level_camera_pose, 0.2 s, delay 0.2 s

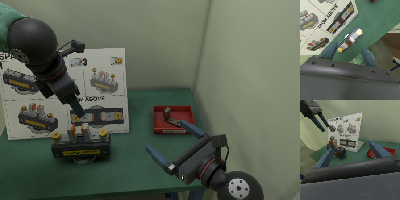R 53 462 387, -64 7 76, 76 -5 64, 110. L -198 422 461, 12 97 22, 64 9 -76, 73. Camera 1539, 1 66 75, 100 -2 0
R513616347436507576576495564110 L450605365512597522564509424073

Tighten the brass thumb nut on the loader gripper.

R513616347436507576576496564110 L438598363518593533583503445078
